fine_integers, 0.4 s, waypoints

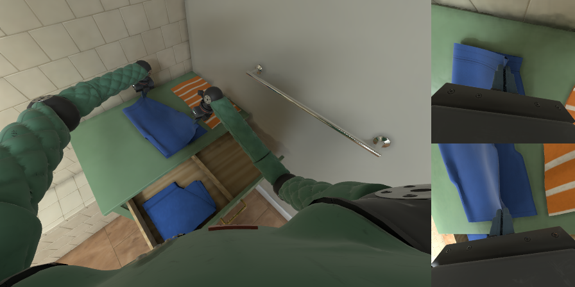R 742 -35 926, 17 45 -87, 45 -83 -34, 2. L 1054 250 894, 17 30 -94, 46 -86 -19, 3. Base. Camera 137 -15 1605, 54 -12 -83, -21 -98 0
74162,-3537,92628,-26301,-5767,-3813,198,105385,25003,89419,-27858,-6566,-3509,281,0,0,0

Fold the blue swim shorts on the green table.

75937,-6650,87107,-25960,-5780,-2355,0,106386,22928,86382,-27359,-6271,-3653,35,0,-7,-1
